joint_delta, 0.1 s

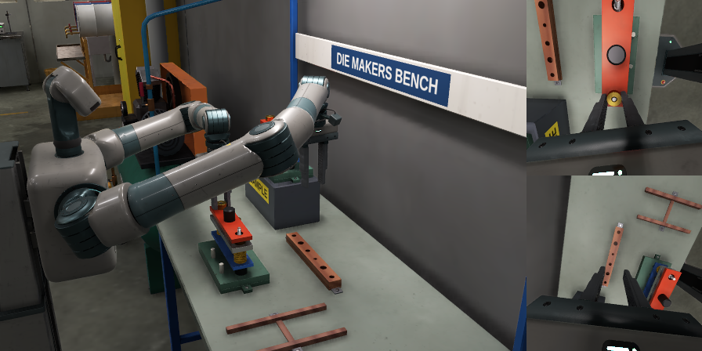R joints 112 18 -95 71 -71 98 -42, 683 -87 278, 0 -1 -100, -99 -12 0, 43. L joints 95 30 -77 124 -78 100 -164, 461 97 171, 0 0 -100, -98 -18 0, 33. Torso joints 669. Base. Camera 90 -1334 832, 31 88 -36, 94 -34 -2

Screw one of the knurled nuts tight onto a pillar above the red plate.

R500500500501500500500500 L501500502498502502493490 B500500500
